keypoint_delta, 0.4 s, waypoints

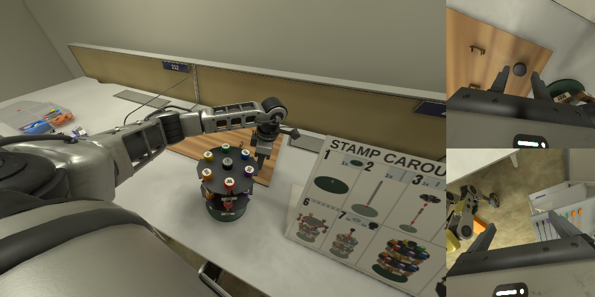R 496 199 -365, 0 100 0, 85 0 -52, 110. L 137 422 362, 0 100 0, -31 0 -95, 46. Base. Head 31 45. Camera 481, 0 70 71, 100 0 0

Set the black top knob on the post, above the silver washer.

R500500500 L500526501508499499491500503 B500500500 E499500
